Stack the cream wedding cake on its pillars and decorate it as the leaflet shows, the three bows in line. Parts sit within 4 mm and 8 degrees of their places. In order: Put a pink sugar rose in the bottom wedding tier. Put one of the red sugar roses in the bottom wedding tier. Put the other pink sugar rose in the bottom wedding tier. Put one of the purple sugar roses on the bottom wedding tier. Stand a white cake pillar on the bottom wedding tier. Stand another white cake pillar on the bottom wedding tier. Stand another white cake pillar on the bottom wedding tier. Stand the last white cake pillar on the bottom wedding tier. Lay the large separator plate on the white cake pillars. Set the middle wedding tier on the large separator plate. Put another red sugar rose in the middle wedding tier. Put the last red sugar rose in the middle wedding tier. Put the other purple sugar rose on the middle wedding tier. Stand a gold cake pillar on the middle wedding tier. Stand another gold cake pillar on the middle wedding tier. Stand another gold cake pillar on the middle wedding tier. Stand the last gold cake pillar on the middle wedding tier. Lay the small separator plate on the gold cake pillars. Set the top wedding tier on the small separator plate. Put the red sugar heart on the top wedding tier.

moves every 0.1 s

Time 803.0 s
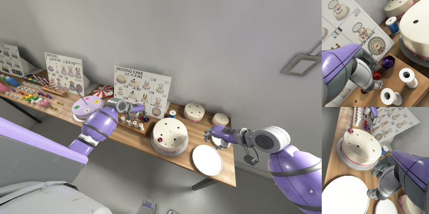C548 R564627300500600500436500577038t515521624i524573625m506573625r490540566e603588214 L470646352500600500434499425026t515474624i524433625m506434625r490460566e424600267 E520548

Li500505500m500505500
Lt500496500i500505500m500505500
Lt500501500i500505500m500505500
Lt500497499i500501499m500501499
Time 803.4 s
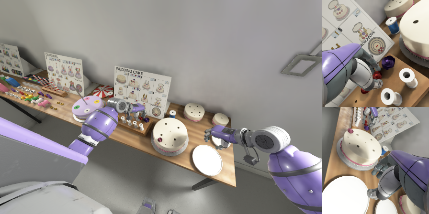C548 R564627300500600500436500577038t515521624i524573625m506573625r490540566e603588214 L470646352500600500434500425021t515474624i524438626m507438626r490460566e424600267 E520548

Lt501492498i499502499m500502498r500500498
Lt501487497i499503498m499503498r500500497
L500495499i499505498m499504498r500500497
L500486500i499506498m500505498r500500497
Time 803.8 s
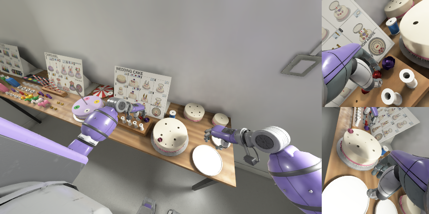C548 R564627300500600500436500577038t515521624i524573625m506573625r490540566e603588214 L469644351500600499434499425018t515471624i523437625m506438625r490460563e424600267 E520548

L500476500r500500497
L501466499r500500497
L505461494r500500497
L512459486500501500500
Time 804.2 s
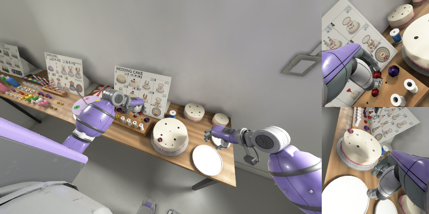C548 R564627300500600500436500577038t515521624i524573625m506573625r490540566e604588214 L471629350500600500434500425018t515471624i523438625m507438625r490460559e421598269 E520548

L520466477r500499498
L527479469
L531491464e511511487
L533499462r500499499
